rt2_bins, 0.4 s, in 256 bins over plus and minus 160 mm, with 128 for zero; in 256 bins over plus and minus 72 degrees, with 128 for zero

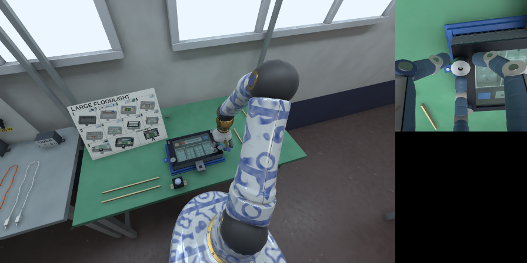R 452 -126 886, 1 -1 -100, 59 80 0, 35, tips 0 -25 146, 22 13 147, -22 13 146. Base. Camera 14 129 1606, 61 -19 -77, -29 -96 0

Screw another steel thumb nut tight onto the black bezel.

0 127 128 127 128 129 217 192 128 128 128 128 128 128 128 128 128 128 128 128
